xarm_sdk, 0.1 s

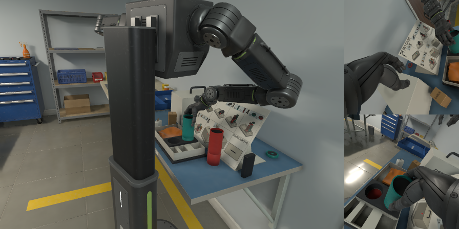R 247 58 956, -31 10 -94, 29 96 0, 71, tips 13 -3 104, 17 81 105, 3 81 106, -11 81 102, -23 79 90. L 382 328 1122, 11 -17 -98, -53 82 -20, 27, tips 13 -19 104, 20 -59 106, 5 -59 105, -8 -34 55, -18 -33 50. Base. Camera -456 -608 1357, 62 70 -36, 75 -66 3
right.set_servo_cartesian([246.7, 58.2, 956.3, 179.8, -19.3, 162.9])
right.set_gripper_position(754)
right.move_thumb(12.6, -2.8, 104.5)
right.move_index(17.4, 81.4, 105.5)
right.move_middle(3.0, 81.2, 105.5)
right.move_ring(-10.6, 81.2, 102.3)
right.move_little(-22.8, 79.3, 90.0)
left.set_servo_cartesian([382.3, 328.2, 1121.9, -168.5, -0.2, -147.3])
left.set_gripper_position(286)
left.move_thumb(12.8, -19.2, 104.0)
left.move_index(20.3, -59.1, 105.6)
left.move_middle(5.0, -58.8, 105.3)
left.move_ring(-8.5, -33.7, 55.2)
left.move_little(-18.2, -32.8, 50.1)
base.move(0.0, 0.0, 0.0)

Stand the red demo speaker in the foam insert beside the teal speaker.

right.set_servo_cartesian([246.2, 57.9, 970.8, 179.9, -19.3, 162.9])
right.set_gripper_position(752)
right.move_thumb(12.3, -2.7, 104.0)
right.move_index(17.3, 81.9, 105.4)
right.move_middle(3.0, 81.5, 105.4)
right.move_ring(-10.5, 82.0, 102.2)
right.move_little(-23.4, 82.0, 88.5)
left.set_gripper_position(289)
left.move_thumb(13.0, -19.1, 104.0)
left.move_middle(4.9, -58.8, 105.3)
left.move_ring(-8.5, -33.7, 55.3)
left.move_little(-18.0, -32.8, 49.4)
base.move(-0.2, 0.3, 0.0)
